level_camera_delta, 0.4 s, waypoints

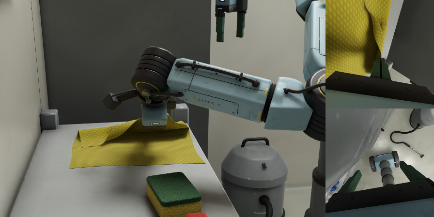R 204 181 1331, 0 100 0, 61 0 79, 110. L -25 302 912, -5 65 76, -5 -76 65, 2. Camera 1314, 0 29 96, 100 1 0

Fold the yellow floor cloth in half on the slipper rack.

R500500500 L501500488502500500498
